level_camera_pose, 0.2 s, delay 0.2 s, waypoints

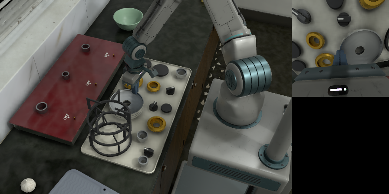R -32 1027 970, 0 100 1, -50 1 -87, 1. Camera 1067, 1 74 67, 100 -1 0
R492757493500600501450501413001

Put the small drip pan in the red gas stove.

R492751493499600501450500413000
